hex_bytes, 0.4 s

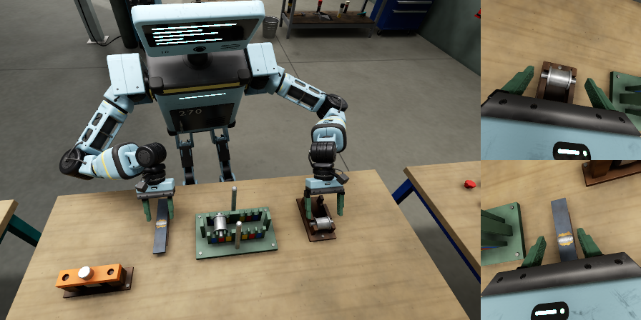R -236 729 369, 9 80 -59, -99 0 -14, 62. L 313 711 381, 9 73 -67, -99 0 -13, 100. Base. Camera 797, 3 76 65, 100 -4 0

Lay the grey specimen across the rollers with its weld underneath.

80080080080080080070877F802904800800800182800800800
